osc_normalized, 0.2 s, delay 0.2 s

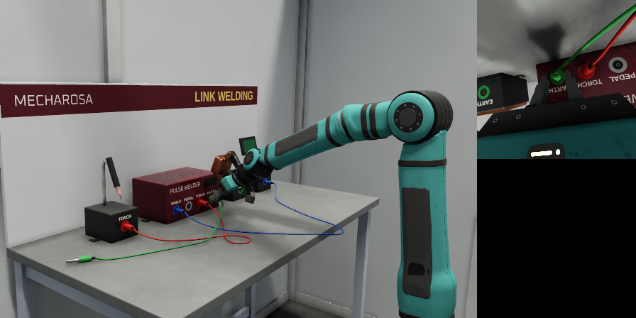R 805 20 51, 76 13 -64, -17 98 0, 31. Base. Camera -324 1033 452, 70 -69 -17, -70 -71 2

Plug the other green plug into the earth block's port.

[-0.101, 0.019, 0.091, 0.001, -0.006, 0.007, 0.45, 0.000, 0.000, 0.000]
